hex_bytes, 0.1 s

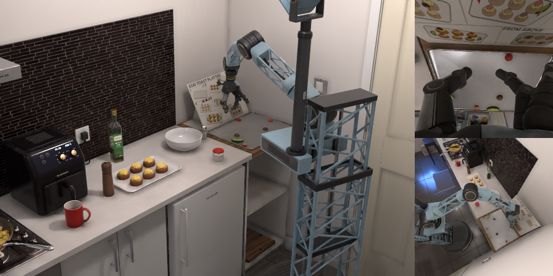R 142 1235 3113, 2 100 -1, 68 -1 74, 52, tips 0 -39 176, 30 124 157, 0 37 179, -30 125 157. Camera 1354, 0 42 91, 100 0 0

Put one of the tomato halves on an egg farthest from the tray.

8178E98907FE810860A70800800800800800800800800800800800800
